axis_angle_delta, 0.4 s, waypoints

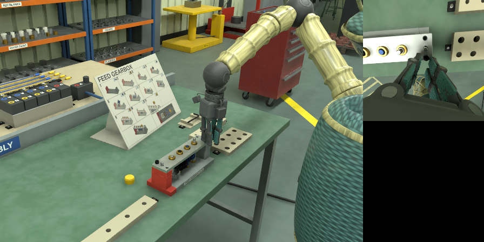R 517 61 933, 0 0 -100, -34 -94 0, 19. Base. Camera -39 1022 1527, 52 -73 -44, -80 -60 4

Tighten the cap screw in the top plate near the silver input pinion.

position: 0.1 -1.7 0.0; rotation: -0.01 0.00 1.00 50.6
base: 0.0 0.0 0.0
